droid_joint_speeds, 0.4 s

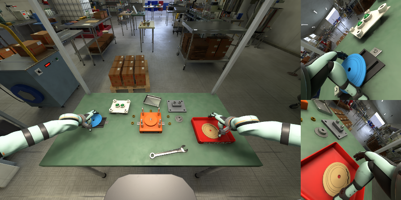R joints 42 92 -71 121 42 -43 86, 412 -374 65, 0 -1 -100, 100 1 0, 81, tips 13 -23 96, 18 102 96, 3 102 98. L joints 29 74 -53 103 42 -43 72, 474 377 9, 6 0 -100, -100 -1 -6, 81, tips 13 24 96, 18 -102 96, 3 -103 97. Torso joints 291. Base. Head 0 42. Camera 116 0 600, 69 0 -73, 0 -100 0

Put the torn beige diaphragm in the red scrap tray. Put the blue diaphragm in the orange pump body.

[0.00, 0.00, 0.00, 0.00, 0.00, 0.00, 0.00, 0.00, 0.000, 0.000, 0.000, 0.000, 0.000, 0.000, 0.000, 0.000, 0.000, -0.02, 0.02, 0.01, 0.02, -0.02, 0.00, 0.02, 0.00, 0.001, -0.006, 0.005, 0.000, 0.006, 0.005, 0.000, 0.008, 0.006, 0.000, 0.000, 0.000, 0.000, 0.00, 0.00]
